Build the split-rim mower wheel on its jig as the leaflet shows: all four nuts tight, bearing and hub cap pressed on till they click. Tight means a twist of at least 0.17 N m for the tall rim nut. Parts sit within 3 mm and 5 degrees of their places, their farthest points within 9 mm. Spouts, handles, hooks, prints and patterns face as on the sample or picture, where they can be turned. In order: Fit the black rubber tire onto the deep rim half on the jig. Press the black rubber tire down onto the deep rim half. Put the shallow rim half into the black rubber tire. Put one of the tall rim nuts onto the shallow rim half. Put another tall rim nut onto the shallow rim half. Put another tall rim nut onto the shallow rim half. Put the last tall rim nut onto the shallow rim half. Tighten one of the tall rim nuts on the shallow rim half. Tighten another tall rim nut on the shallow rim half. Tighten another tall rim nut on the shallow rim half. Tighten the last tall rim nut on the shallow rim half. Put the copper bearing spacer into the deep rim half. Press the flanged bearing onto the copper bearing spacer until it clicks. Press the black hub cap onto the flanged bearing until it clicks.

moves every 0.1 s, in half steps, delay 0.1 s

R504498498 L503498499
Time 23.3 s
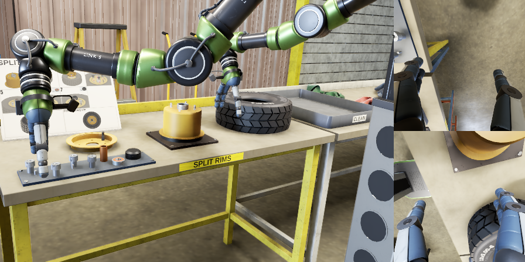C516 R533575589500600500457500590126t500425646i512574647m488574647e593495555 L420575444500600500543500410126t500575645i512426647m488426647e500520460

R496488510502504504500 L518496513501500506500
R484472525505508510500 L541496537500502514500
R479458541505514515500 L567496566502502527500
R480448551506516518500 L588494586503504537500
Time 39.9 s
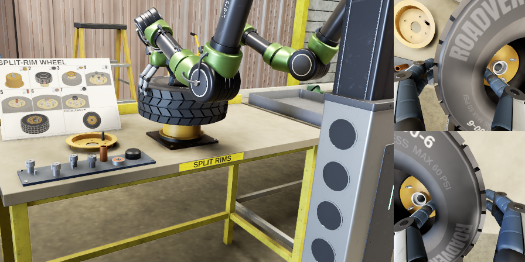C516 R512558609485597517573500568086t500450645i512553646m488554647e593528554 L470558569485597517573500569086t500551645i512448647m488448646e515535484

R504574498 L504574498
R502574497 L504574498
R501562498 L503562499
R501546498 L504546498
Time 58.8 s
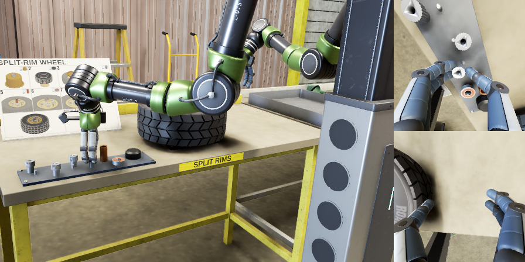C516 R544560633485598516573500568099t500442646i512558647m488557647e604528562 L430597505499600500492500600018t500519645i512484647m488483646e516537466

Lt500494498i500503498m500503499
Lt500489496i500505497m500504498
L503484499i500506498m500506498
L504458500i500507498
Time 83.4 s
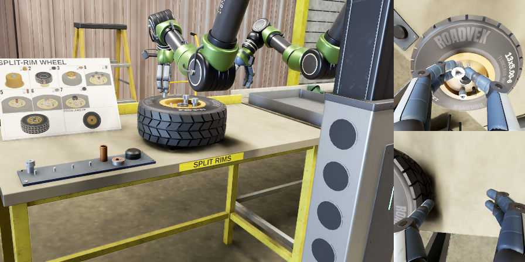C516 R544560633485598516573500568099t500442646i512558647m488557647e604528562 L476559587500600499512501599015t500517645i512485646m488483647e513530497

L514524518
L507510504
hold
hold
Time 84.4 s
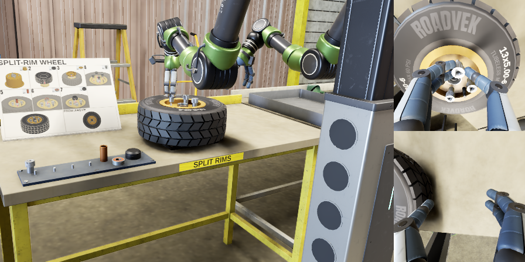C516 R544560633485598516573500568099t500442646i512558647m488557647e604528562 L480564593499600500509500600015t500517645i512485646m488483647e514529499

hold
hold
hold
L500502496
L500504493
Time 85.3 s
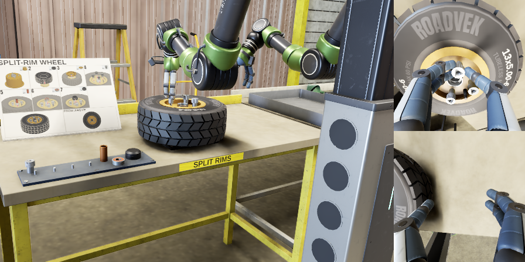C516 R544560633485598516573500568099t500442646i512558647m488557647e604528562 L480566592500600500508501600015t500517645i512485646m488483647e515530498

L502508497500546500500
L502504497500592500500
L502502497500626500500
L503502495501642498500
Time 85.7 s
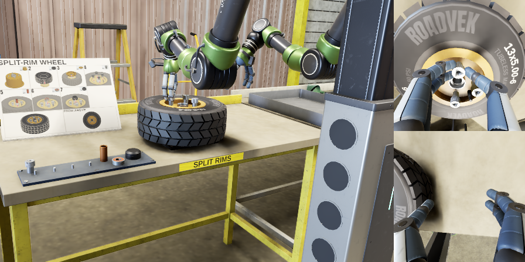C516 R544560633485598516573500568099t500442646i512558647m488557647e604528562 L480567592499600499528501596015t500517645i512486646m488484646e513529499

L503500495501646498500
L501500494501640498500
L503500495499602497500
L501500494499558497500
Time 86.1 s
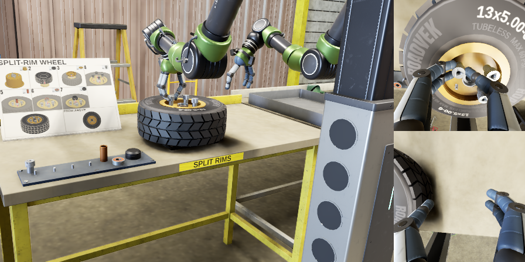C516 R544560633485598516573500568099t500442646i512558647m488557647e604528562 L480567592498600500588501547015t500517645i512486646m488484646e507523508

hold
hold
hold
hold
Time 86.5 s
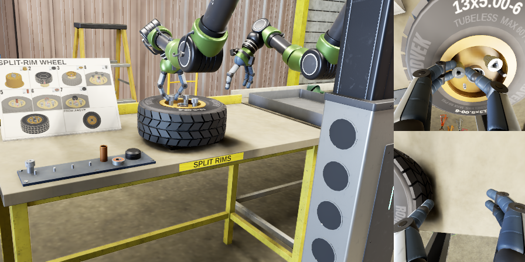C516 R544560633485598516573500568099t500442646i512558647m488557647e604528562 L480567592500600501597500524015t500517645i512486646m488484646e505520511

R473500502495500490500t500491500i500508500m500509500 Lt500495498i500502499m500504498
R446502507489500476500t500486501i500512501m500513501 L500498496t500501500i500501500m500501500
R421504510483500466500t500489501i500512500m500513500 Lt500502500i500499500m500499500
R419504509483502463500t500491500i500509500m500509500 L499492494t500503500i500498500m500497500
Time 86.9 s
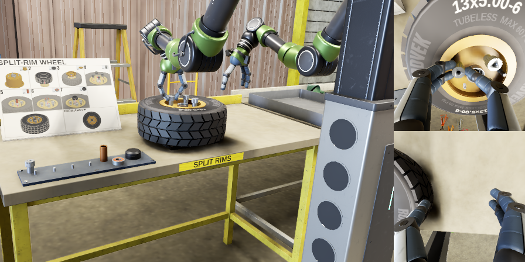C516 R540561634492599513573497568119t500431646i512568647m488568647e601526564 L480567592499600501597500523017t500519645i512485647m488483646e505520511

R441502503488502474500t500495499 L494472487500498500500t500503500i500496500m500496500
R469498500t500497499 L483452475502494501500t500507500i500490500m500492500
L459452449504484500500t500508500m500493500
L436470422508474503500t500507499
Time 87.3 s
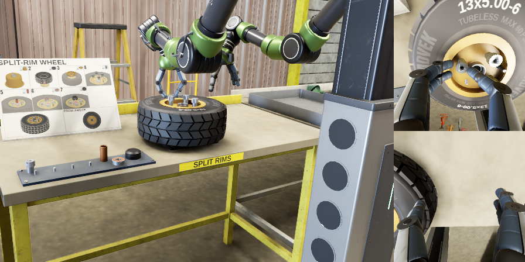C516 R531561635507600506573491568126t500425646i512574647m488574647e589517573 L478563590499600501597500525029t500525646i512479647m488478646e505521511

L418494401508470503500t500502500
L410510394506470501500t500499500
L406518394504472500500m500499500
L408522395502472501500
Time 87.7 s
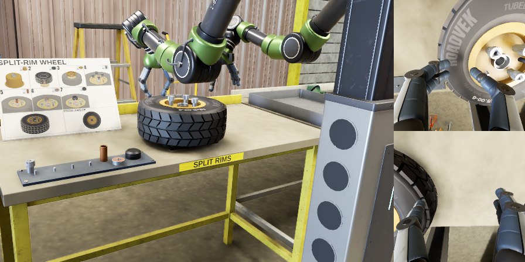C516 R531561635506600506573491568126t500425645i512574647m488574647e589517573 L465562574498600505591500541037t500528645i512475647m488475646e503526500

L409526396501474503500
R503498499 L411528397499474502500
L411530397499476502500
L409530396497478501500
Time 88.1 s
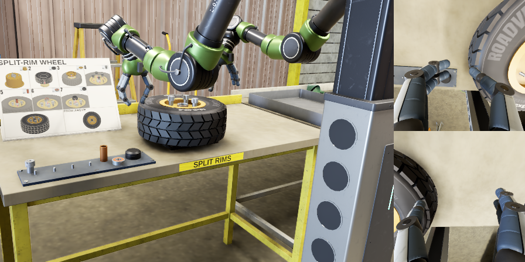C516 R531561635506600506573491568126t500425645i512574647m488574647e589516573 L450566558497600505584500554036t500527645i512474647m488474646e501529490

L409532396497478501500
L409532396496480500500
L411532397495480497500
L411534397495480497500
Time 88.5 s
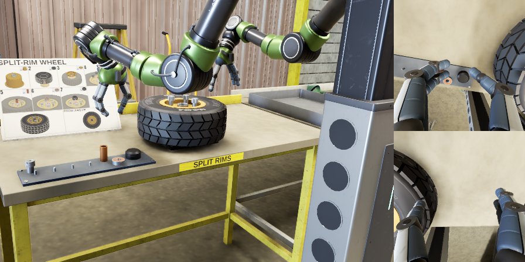C516 R531561635506600506573491568126t500425645i512574647m488574647e589516573 L435572540497600504577500564036t500527645i512474647m488474646e498530484

L410534399496480495500
L412536400496480495500
L410534399497480498500
L413536398498478499500
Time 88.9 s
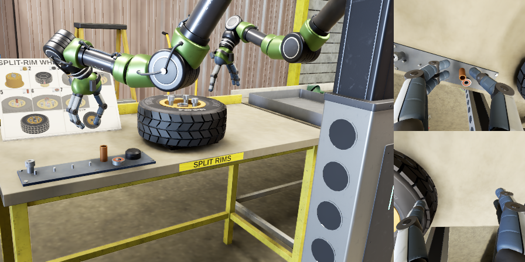C516 R531561635506600506573491568126t500425645i512574647m488574647e589516573 L420578524500600501569499572036t500527645i512474647m488474646e490527479

L413536398497478501500
L413538398499476502500
L413538398499476502500
L416538400499476502500
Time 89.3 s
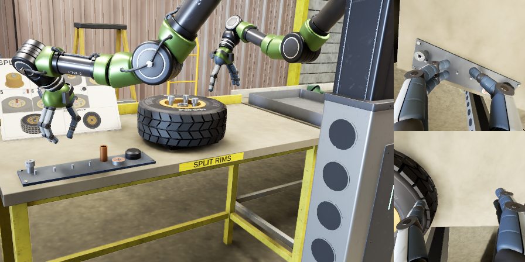C516 R531561635506600506573491568126t500425645i512574647m488574647e589516573 L406584507501600500559499580036t500527645i512474647m488474646e481523474

L424534410499478502500
L438530426499482502500
L460520451
hold
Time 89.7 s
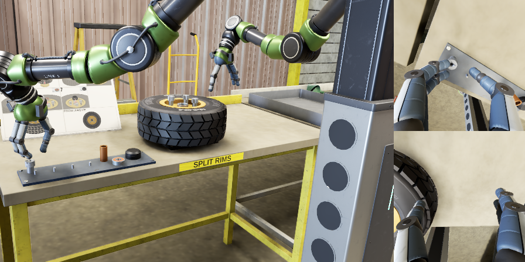C516 R530561635506600506573491568126t500425645i512574647m488574647e589516573 L393590492500600500549499587036t500527645i512474647m488474646e469515469

hold
hold
hold
hold
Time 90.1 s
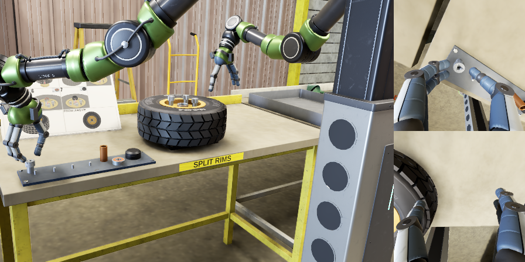C516 R531561635506600506573491568126t500425645i512574647m488574647e589516573 L391591491500600500548500588036t500527645i512474647m488474646e467512468

hold
hold
L504496500
hold
hold
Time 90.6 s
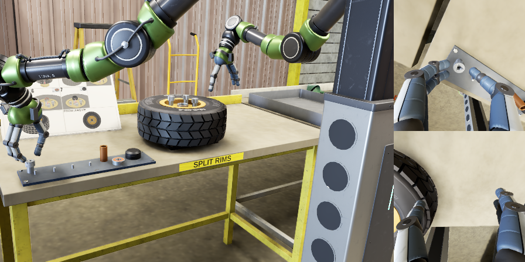C516 R530561635507600506573491568126t500425645i512574647m488574647e589516573 L392591491500600500548500587036t500527645i512474647m488474646e467513468

hold
hold
L504510500t500495500i500505500m500505500
L506522499
L506528499t500495500i500505500
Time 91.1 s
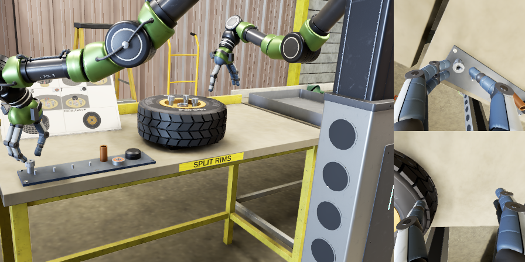C516 R531561635506600506573491568126t500425645i512574647m488574647e589516573 L392592491500600500548500587032t500525645i512476647m488476646e467513468

L506526499t500495500i500505500m500505500
L506516499t500495500i500505500m500505500
Lt500495500i500505500
L503500499t500495500i500505500m500505500
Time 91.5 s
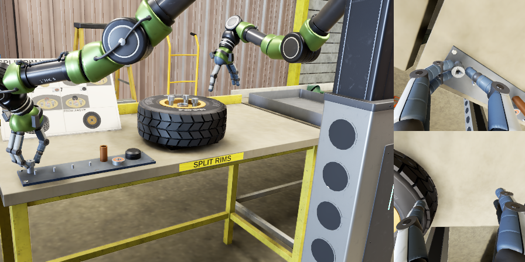C516 R530561635507600506573491568126t500425645i512574647m488574647e589516573 L392596491500600500548500587020t500519645i512482647m488482646e465511468

Lt500501500i500505500m500505500
Lt500498499i500502499m500502499
Lt500493497i500504498m500504498
Lt500488496i500505498m500505498
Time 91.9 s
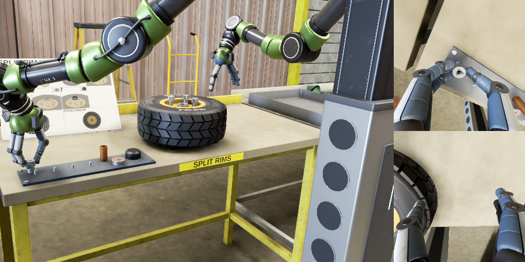C516 R531561635506600506573491568126t500425645i512574647m488574647e589516573 L392596491500600500548500587018t500519646i512485647m488484647e465511468

Li500506498
L508486503500498500500t500491497i500507498m500506498
L515468510m500507497
L536452529500494500500i500508497
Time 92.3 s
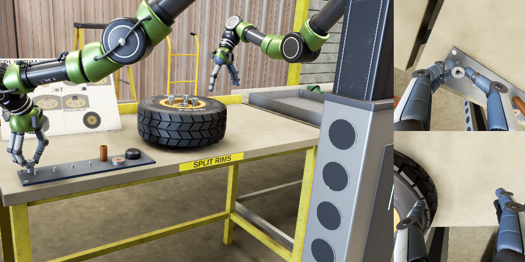C516 R530561635507600506573491568126t500425645i512574647m488574647e589516573 L392596491500600500548500588016t500517645i512484647m488483647e465511468

L562444553500490500500
L587442573500486500500
L599442583500484500500
L603444588500484500500
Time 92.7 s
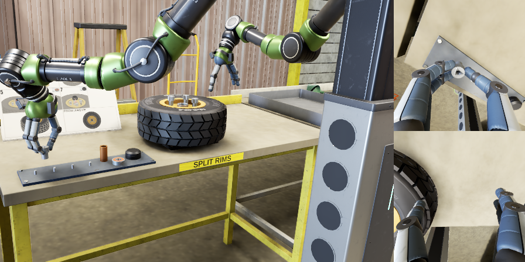C516 R531561635507600506573491568126t500425645i512574647m488574647e589516573 L402587500500600500543500590016t500517645i512484647m488483646e477521470

L603446588501484498500
L605448589501484498500
L605450589503484499500
L604452591502484501500
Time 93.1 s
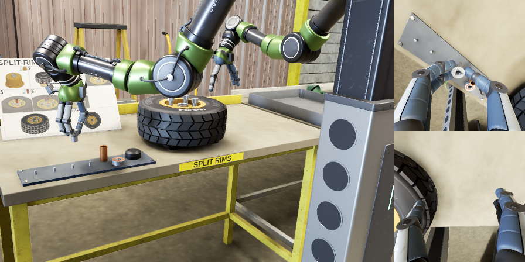C516 R531561635507600506573491568126t500425645i512574647m488574647e589516573 L418579515500600500534500594016t500517645i512484647m488483646e493530473

L604452591500484500500
L604452591500484500500
L605454589501484498500
L606456590501484498500
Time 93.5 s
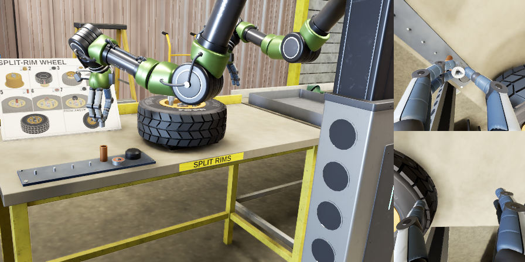C516 R531561635507600506573491568126t500425645i512574647m488574647e589516573 L434571530500600500526501597016t500517645i512484647m488483646e504534475

L604456591501484498500
L605458592501484498500
L605460592502484501500
L606464590502484501500
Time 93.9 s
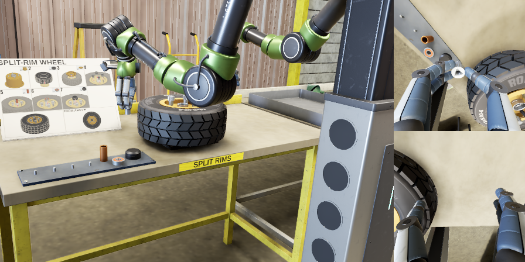C516 R531561635507600506573491568126t500425645i512574647m488574647e589516573 L451564546500600500517500599016t500517645i512484647m488483646e512535477

L606466590502484501500
L605468592501482498500
L607472593501482498500
L607480593501484498500
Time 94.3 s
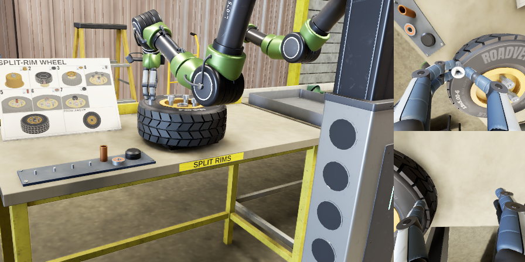C516 R531561635506600506573491568126t500425645i512574647m488574647e589516573 L468559561500600500507500600016t500517645i512484647m488483646e517536480

L605492592502484501500
L592510579502486501500
L571530561503488499500
L544534535
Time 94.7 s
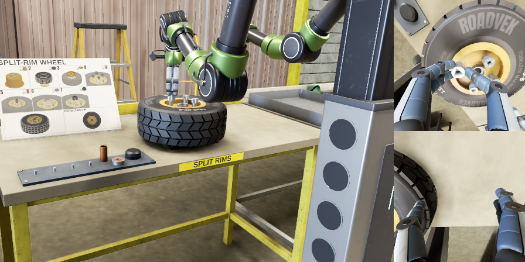C516 R531561635506600506573491568126t500425645i512574647m488574647e589516573 L484559576500600500498500600016t500517645i512484647m488483646e520535486

L523526517501496498500
hold
hold
hold
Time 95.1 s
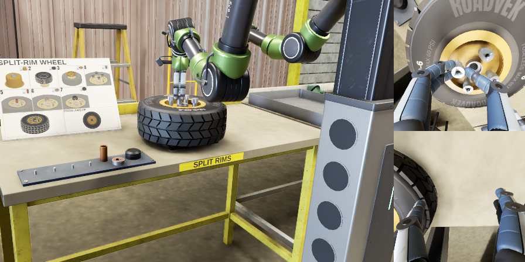C516 R531561635506600506573491568126t500425645i512574647m488574647e589516573 L488563580500600500496500600016t500517645i512484647m488483646e521535486

hold
hold
hold
L499498494
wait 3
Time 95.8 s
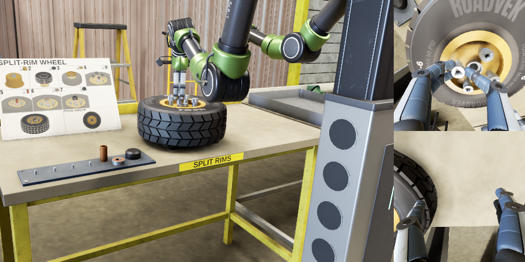C516 R531561635506600506573491568126t500425645i512574647m488574647e589516573 L488563579501600500496500600016t500517645i512484647m488483646e521535486

hold
L503504495
L504510493
L503514492
L501516494
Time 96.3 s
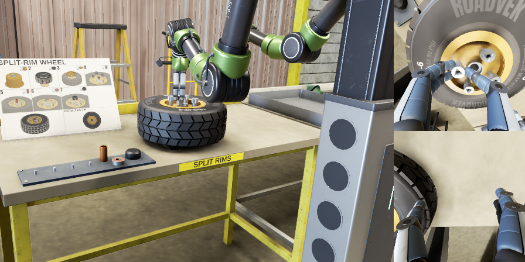C516 R531561635506600506573491568126t500425645i512574647m488574647e589516573 L488564579501600500496500600016t500517645i512484647m488483646e521535486

L500516496
L502514497500508500500
L502510497500546500500
L504504498499590502500
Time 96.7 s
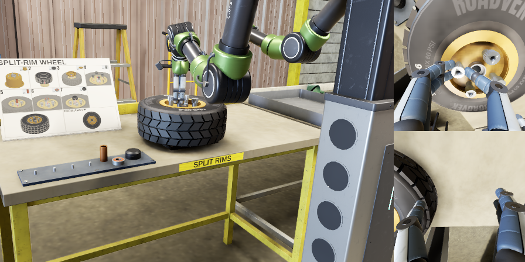C516 R531561635506600506573491568126t500425645i512574647m488574647e589516573 L488567578500600500496500600016t500517645i512484647m488483646e522535484

L502500497499624502500
L502500497500640500500m500505499
L500500496501646498500
L500498496499640497500
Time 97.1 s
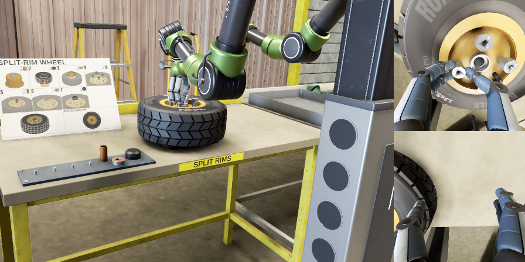C516 R531561635506600506573491568126t500425645i512574647m488574647e589516573 L489567578499600499551501586016t500518645i512485646m488484646e518534489

L500498496499602497500
L500498496499558497500
hold
hold
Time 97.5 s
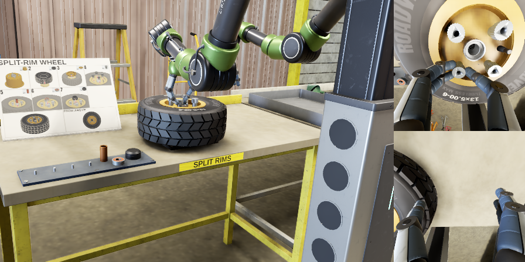C516 R531561635506600506573491568126t500425645i512574647m488574647e589516573 L489567578500600500592501539016t500518645i512485646m488484646e513530497

hold
hold
R490496489 Lt500495499i500503499m500502500
R479494480 L500498496t500501500i500501500m500501500
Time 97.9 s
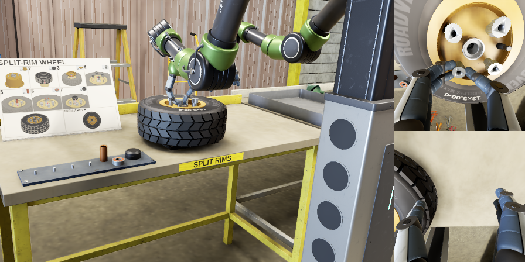C516 R531561635506600506573491568126t500425645i512574647m488574647e589516573 L489567578500600500593500536016t500518645i512485646m488484646e513530497

R468492468 L500496496t500502500i500499500m500499500
R461492461 L500494496t500503500i500497500m500497500
R455492455 L500486496t500503500i500496500m500496500
R450490452 L501478498t500507500i500491500m500492500
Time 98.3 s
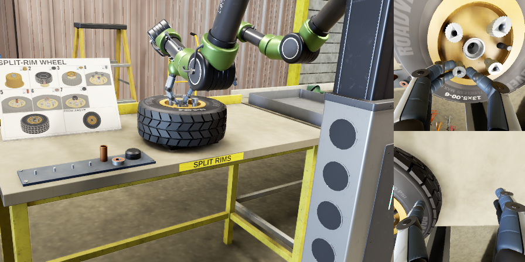C516 R527561631506600506573491568126t500425645i512574647m488574647e587517571 L489567578500600499593500536020t500521646i512484646m488483646e513530497

R448490451 L501468498i500492500m500493500
R447490453 L499464497500498500500t500504500m500494500
R445492452 L490470489498488503500i500497500
R446494450 L477478481499478506500
